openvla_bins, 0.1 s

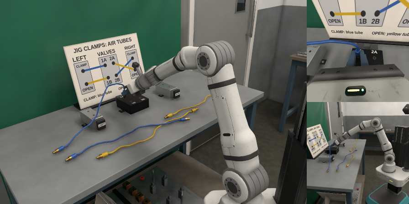R -137 -45 1304, -63 31 71, 62 -35 70, 13. Base. Camera 598, -3 -90 -43

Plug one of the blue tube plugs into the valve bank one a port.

128 128 128 128 128 128 0 128 128 128
